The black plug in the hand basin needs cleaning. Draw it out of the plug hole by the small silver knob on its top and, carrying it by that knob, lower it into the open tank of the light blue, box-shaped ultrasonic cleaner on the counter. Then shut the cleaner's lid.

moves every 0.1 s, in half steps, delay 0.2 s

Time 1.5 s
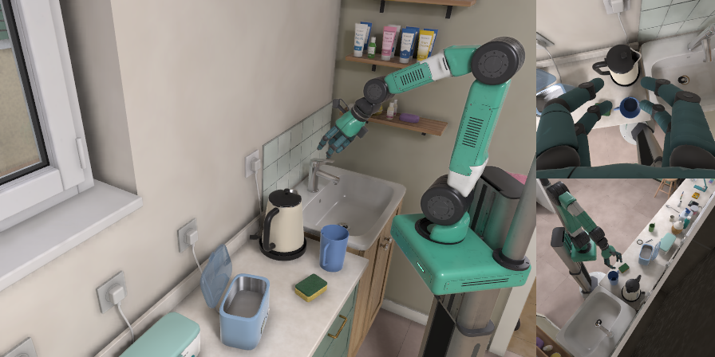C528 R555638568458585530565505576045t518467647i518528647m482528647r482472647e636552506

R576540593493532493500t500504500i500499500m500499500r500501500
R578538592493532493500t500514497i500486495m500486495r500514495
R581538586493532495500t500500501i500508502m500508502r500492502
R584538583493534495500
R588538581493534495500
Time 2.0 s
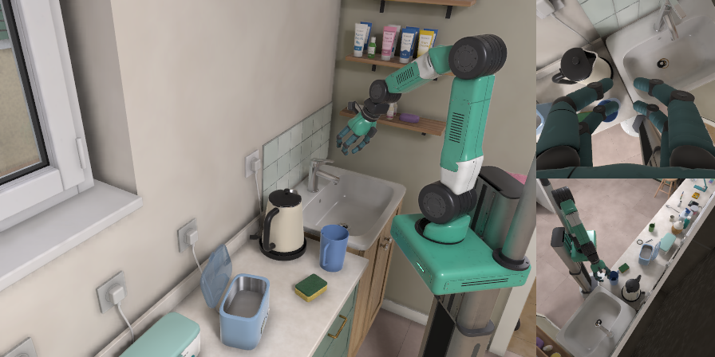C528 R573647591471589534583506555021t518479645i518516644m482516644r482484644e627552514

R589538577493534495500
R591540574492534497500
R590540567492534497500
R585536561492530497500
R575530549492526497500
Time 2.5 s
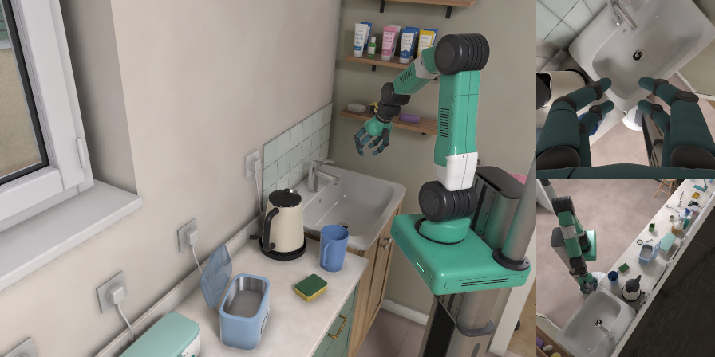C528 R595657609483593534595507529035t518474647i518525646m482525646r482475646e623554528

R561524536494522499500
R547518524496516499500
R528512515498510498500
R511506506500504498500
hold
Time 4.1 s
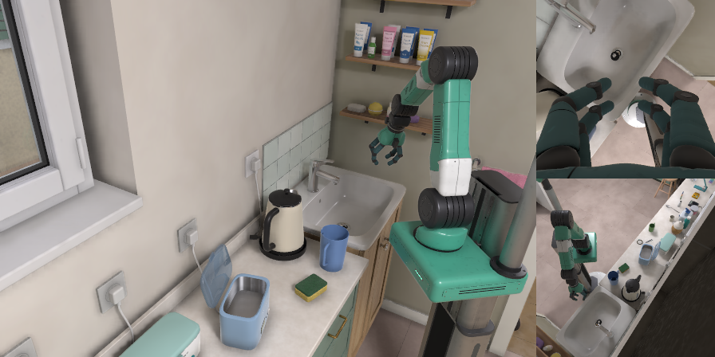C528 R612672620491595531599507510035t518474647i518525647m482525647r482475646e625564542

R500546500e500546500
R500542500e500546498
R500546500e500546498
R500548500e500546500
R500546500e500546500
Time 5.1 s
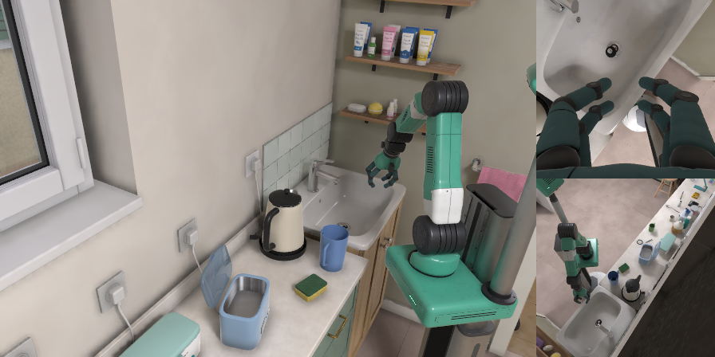C528 R612696620491595531599507510035t518474647i518526647m482525647r482475646e625587543

R500546500e500546500
R500546500e500546500
R500544500e500546498
R500544500e500546498
R500544500e500546498
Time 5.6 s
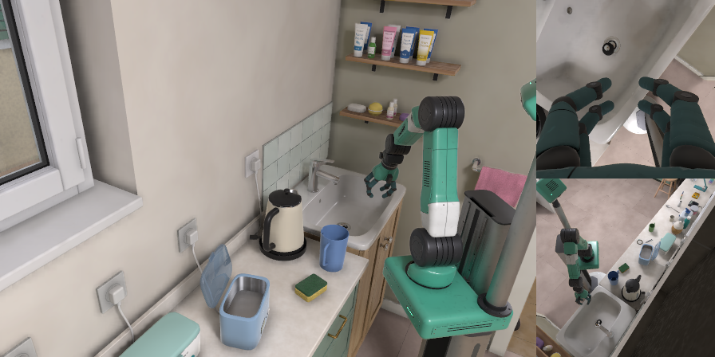C528 R612708620491595531599507510035t518474647i518525647m482525647r482475646e625599543

R500546500e500546500
R500546500e500546500
R500544500e500546498
R500538500e501544494
R500526500e501536492
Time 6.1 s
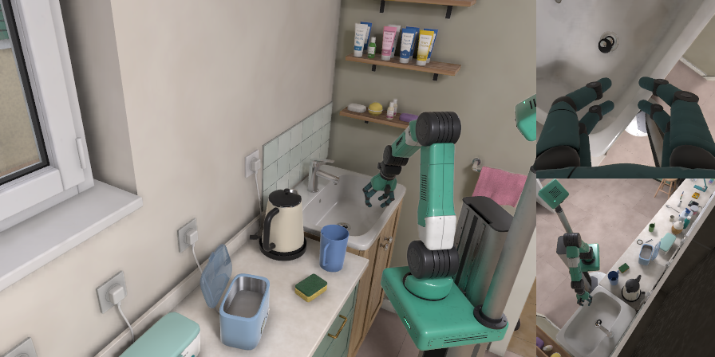C528 R612719620491595531599507510035t518474647i518525647m482525647r482475646e625610543

R500516500e501522494
R500508500
hold
hold
hold
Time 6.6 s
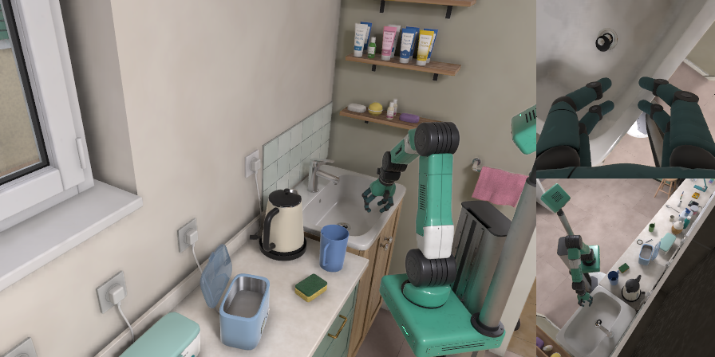C528 R612724620491595531599507510035t518474647i518525647m482525647r482475646e625617541

R483516516
R464534533
R445556550
R440568557
R440578559
R444582558
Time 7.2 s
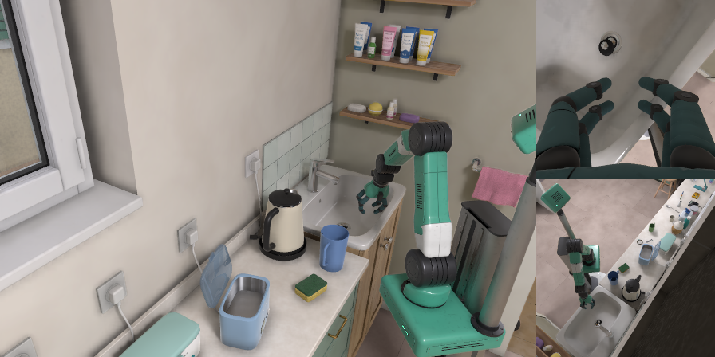C528 R606729625491595531599506510035t518474647i518526647m482526647r482475646e622620549

R454576547
R466566537
R475554526
R483540517
R490520511
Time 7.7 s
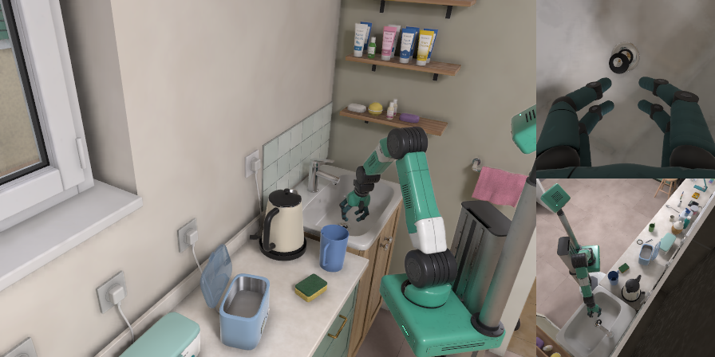C528 R593748638491595531599506509035t518474647i518526647m482526647r482475646e613633569

hold
hold
hold
R496514513t500503499i500495499m500495499r500505499
R491526529t500513496i500482494m500482494r500518494
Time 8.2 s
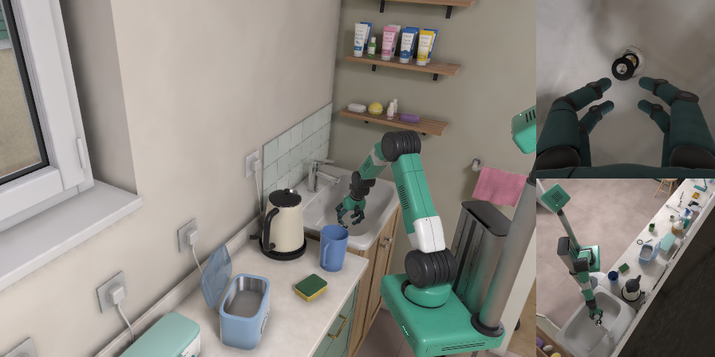C528 R591753640491595531599506510035t518474647i518526647m482526647r482475646e611637573

R489536541t500505499i500492498m500492498r500508498
R489534541t500513496i500482494m500482494r500518494
R490528535t500494502i500509503m500509503r500491503
R491522529i500511504m500511504r500489504
R494518523t500491503
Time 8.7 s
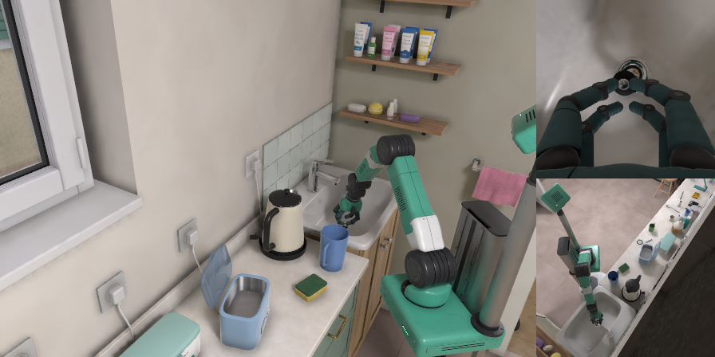C528 R589759648491595531599506510007t518486643i518509642m482509642r482491642e609643579

R495514519
R495514517
R495510515
R496508510
hold
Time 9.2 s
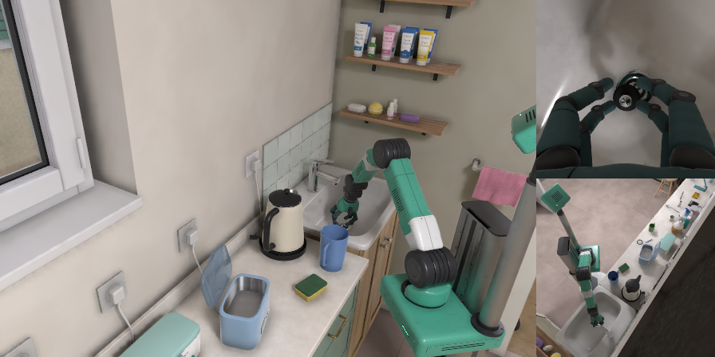C528 R587763653491595531599507510030t518477647i518523647m482523647r482478647e608649584

hold
hold
Rt500505500i500495500m500495500r500505500
hold
Rt500505500i500495500m500495500r500505500
Rt500505500i500495500m500495500r500505500
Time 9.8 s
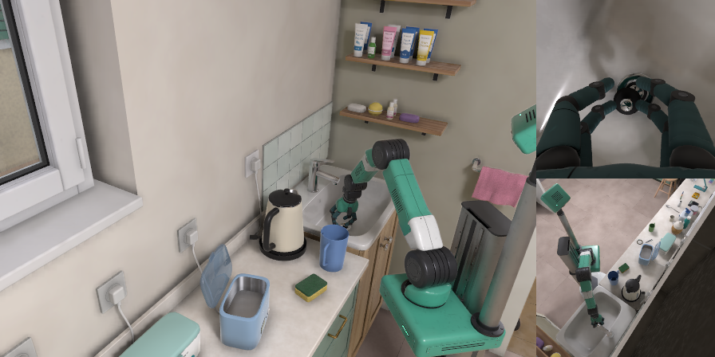C528 R587764654491595531599507510025t518479647i518520647m482520647r482480647e607650585

Rt500505500i500495500m500495500r500505500
Rt500505500i500495500m500499500r500501500
Rt500505500i500495500
Rt500505500i500495500
Rt500505500i500494500
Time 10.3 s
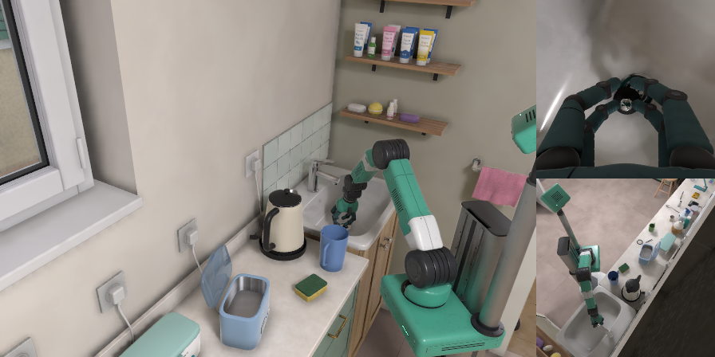C528 R587764654491595531599507510010t518487647i518513647m482517647r482483647e607650585

Rt500505500i500494500
Rt500501500i500498499m500497499r500503499
Rt500503498i500494497m500491497r500509497
R502494500t500509495i500486492m500482493r500518493
R502484498t500515492i500479488m500475488r500525488
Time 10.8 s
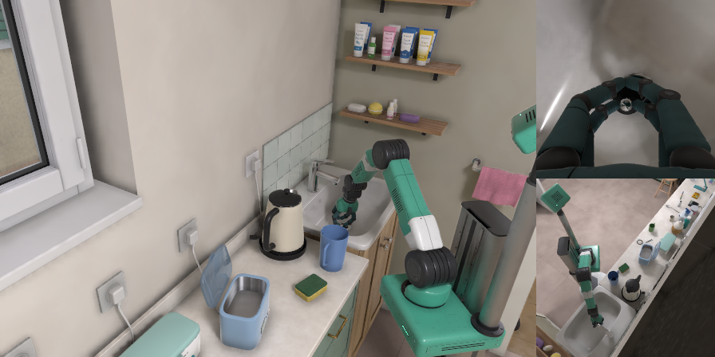C528 R587764654491595531599507510000t518493647i518507647m482517647r482483647e607650585

R508474491t500508495i500487493m500483493r500516493
R515472480t500500499i500498499m500494498r500506498
R523470469t500499500i500499500r500505499
R530468462m500494498
R531470460i500499499m500494498r500506498
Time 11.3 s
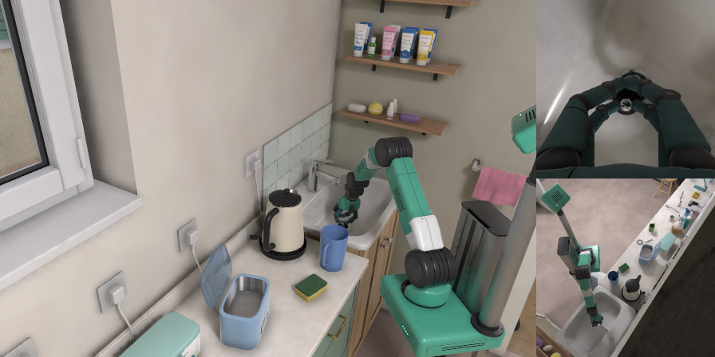C528 R589759652491595531599507510000t518493645i518506645m482516647r482484647e609646582

R526476466
R518484475t500507496i500490495m500486494r500515494
Rt500513493i500482490m500477489r500523489
Rt500512494i500483491m500478490r500522490
Rt500504498i500494497m500488496r500511496
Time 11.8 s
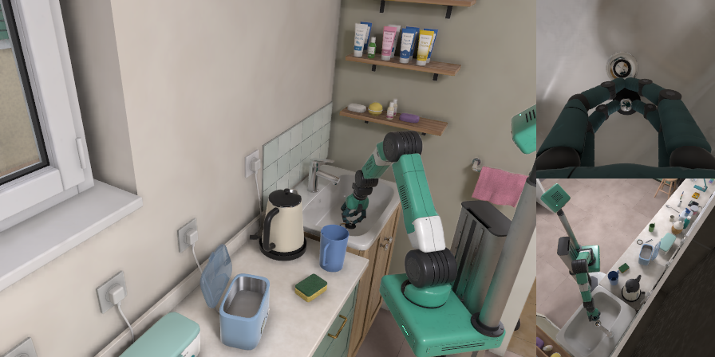C528 R595753643491594531599507510000t518494645i518505645m482516646r482485646e613638575

Rt500499501i500501501m500495499r500505499
Rt500499500i500501500
Rm500494498
Rr500506498
Rt500507497i500490495m500484494r500515494
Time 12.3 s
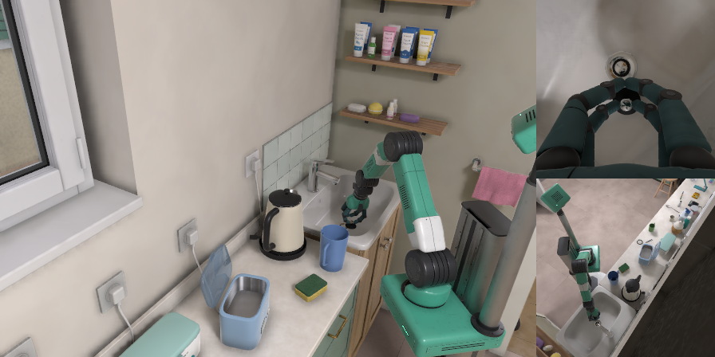C528 R595753643491595531599507510000t518492645i518507645m482516647r482484647e613638575

Rt500513494i500481490m500476489r500524489
Rt500510495i500485493m500479491r500521491
Rt500503499i500496498m500489496r500510496
Rt500499500i500501501m500495498r500505498
Rt500498500
Rt500499500
Rt500504498i500495497m500489496r500510496
Rt500510495i500486493m500480492r500519492
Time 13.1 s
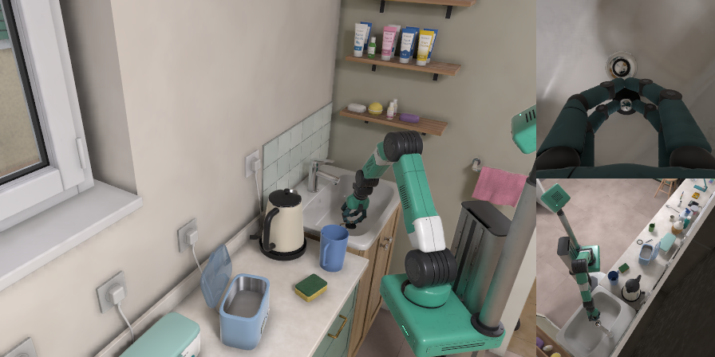C528 R595754643491595531599507510000t518492645i518506645m482516647r482484647e613638575

Rt500514493i500481489m500474488r500525488
Rt500506497i500491496m500484494r500515494
Rt500498501i500502501m500495498r500505499
hold
hold
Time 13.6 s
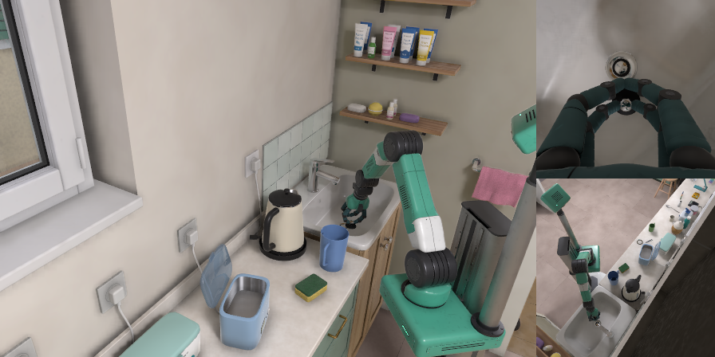C528 R595754643491595531599507510000t518493644i518505644m482515647r482485646e613638575

R508474491t500503499i500497499m500490497r500510497
R515446480502500500500t500510495i500487493m500481492r500519492
R524414467t500514493i500481489m500474488r500526488
R527400462504500499500t500510495i500486492m500478490r500521490
R529390460t500502499i500496499m500488496r500511496
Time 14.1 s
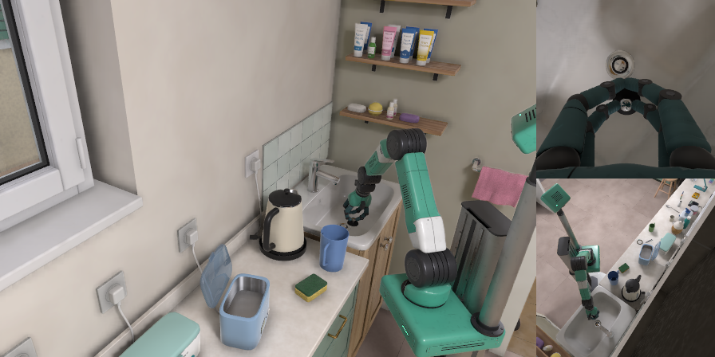C528 R597747641491594532599507510000t518493644i518505644m482516647r482485647e615635571

R531388458503500496500t500498500i500503501m500495498r500505498
R531390458503500496500t500498500
R531388458505500497500t500499500
R531390458t500506497i500492496m500485494r500514494
R531388460502500498500t500513495i500482491m500477490r500523490
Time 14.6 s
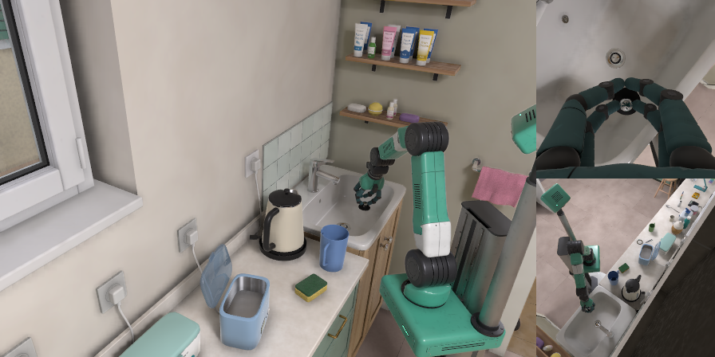C528 R605720631492593535599504510000t518491644i518507645m482516647r482484647e621621550

R527390458502500498500t500513494i500481490m500474488r500525488
R522390455503498496500t500506498i500491496m500483494r500516494
R513392445503494496500t500498501i500501501m500494498r500506498
R500396437503492496500t500497501i500502501m500495498r500505499
R483406428502488498500m500494498
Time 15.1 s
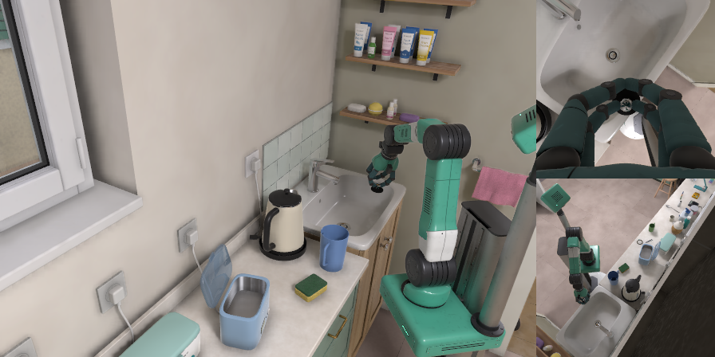C528 R611693620494592538599502511000t518494644i518505644m482516647r482485646e626614527

R466418424500484498500t500502499i500497499m500490497r500509497
R448434419500478500500t500510495i500487493m500481492r500519492
R435450414498476500500t500514493i500481489m500474488r500526488
R423466414498474500500t500510495i500486492m500478490r500522490
R416480417498472500500t500502499i500496499m500489496r500511496
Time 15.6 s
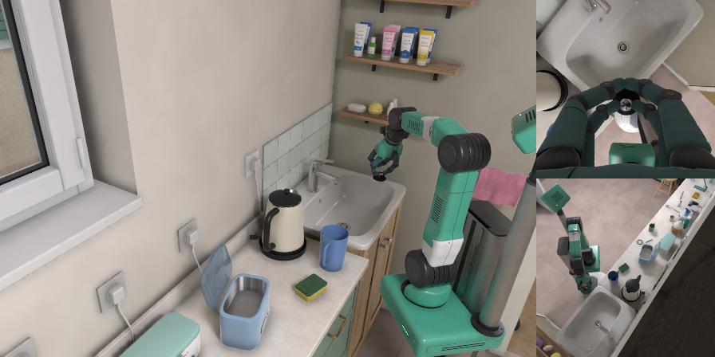C528 R604672602490592538597501524000t518493644i518505644m482515647r482485647e630612507

R410492420498472502500t500497501i500503501m500495498r500505498
R408498420496472501500
R407502422496472501500m500494498
R407502422496470499500t500506497i500492496m500485494r500514494
R406502418496470501500t500513494i500483491m500477490r500523490
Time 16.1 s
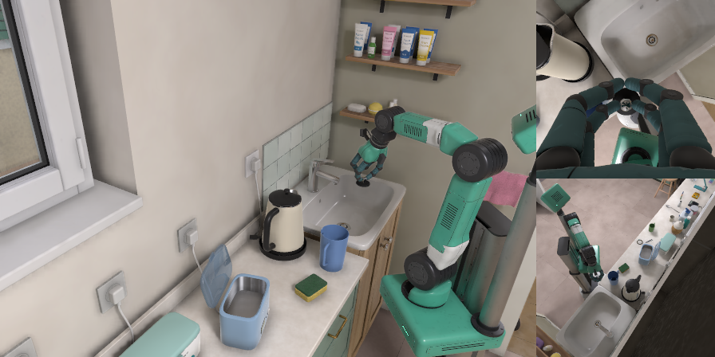C528 R583668581482592534589500545000t518491645i518507645m482516647r482484647e637613498

R406500418496472501500t500514493i500481490m500474488r500525488
R408502418496472501500t500506497i500491496m500483493r500516493
R408502418498472502500t500498501i500501501m500494498r500506498
R410502416496470501500t500497501i500502502m500495499r500505499
R411502414496470501500i500502501
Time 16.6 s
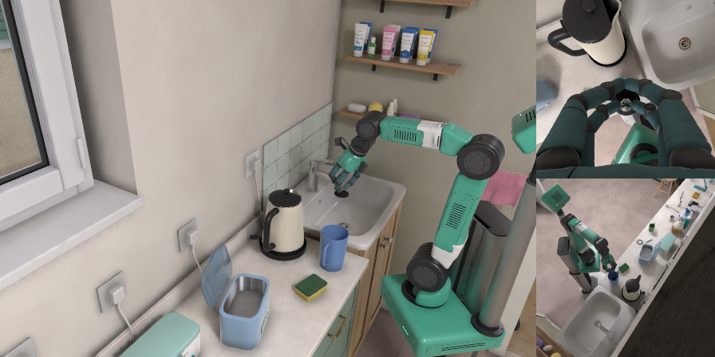C528 R561668561475593527576501565000t518493644i518505644m482515646r482485646e640613503

R411502414496470501500t500502499i500497499m500490497r500510497
R411502414498472502500t500510496i500487494m500481492r500519492
R413502413496472501500t500515493i500481489m500474487r500526487
R413502411496472499500t500510495i500486492m500478490r500521490
R413502411496470499500t500502499i500496498m500489496r500511496
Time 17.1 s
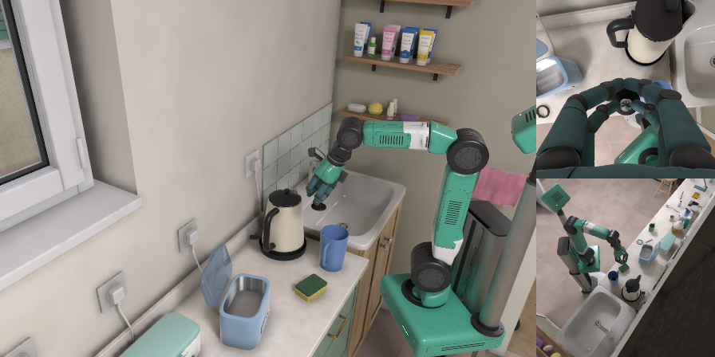C528 R539668540470593519558503582000t518493644i518505644m482516647r482485647e633612509

R415502411498470502500t500498501i500502501m500495499r500505499
R417500412496470501500t500498501i500502501
R417500410496470501500t500499500m500494498
R418500408496470501500t500502498i500497498m500490496r500510496
R420502408498470502500t500509496i500487494m500481492r500519492
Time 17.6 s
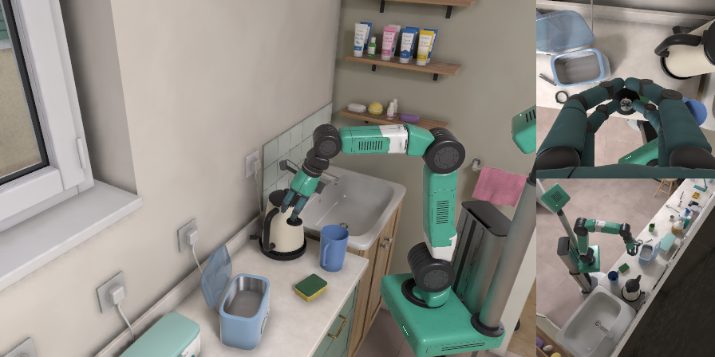C528 R518668518467594508536505593000t518491645i518507645m482516647r482484647e617613511

R421508410498472502500t500514493i500481489m500474487r500526487
R423518412496472499500t500510495i500486492m500478490r500521490
R430536422496476499500t500502499i500496498m500489496r500511496
R440552431498480502500t500498501i500503501m500495498r500505498
R452572448498486502500t500498501
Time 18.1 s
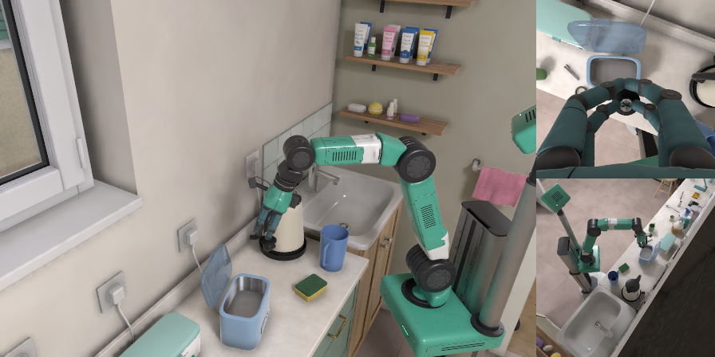C528 R499671495466594498512506599000t518494644i518505644m482515647r482485646e597618507

R464582462498492502500m500494498
R478584476498496500500t500506498i500492497m500485495r500514495
R486580484t500512494i500482491m500477490r500523490
R491564490t500513493i500481490m500475488r500525488
R495548495t500506497i500491495m500484493r500516493
